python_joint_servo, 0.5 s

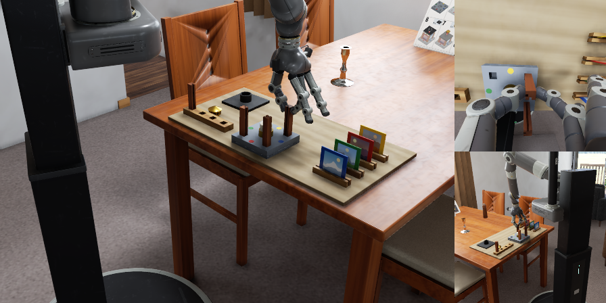R joints -36 59 -31 108 45 32 27, 558 70 133, 3 -7 -100, 40 -91 7, 13, tips 0 -19 176, 30 105 172, 0 17 178, -30 95 176. Torso joints 938. Base. Camera -96 -1181 765, 30 82 -49, 94 -35 -1
arm.servo_j([-0.632, 1.025, -0.540, 1.885, 0.794, 0.556, 0.468])
arm.gripper.move(0.013)
arm.move_thumb(0.000, -0.019, 0.176)
arm.move_index(0.030, 0.105, 0.172)
arm.move_middle(0.000, 0.017, 0.178)
arm.move_ring(-0.030, 0.095, 0.176)
torso.move(0.938)
base.move(0.000, 0.000, 0.000)

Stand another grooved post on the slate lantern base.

arm.servo_j([-0.628, 1.032, -0.534, 1.880, 0.799, 0.550, 0.466])
arm.gripper.move(0.026)
arm.move_thumb(0.000, -0.027, 0.176)
arm.move_index(0.030, 0.114, 0.166)
arm.move_middle(0.000, 0.024, 0.178)
arm.move_ring(-0.030, 0.110, 0.168)
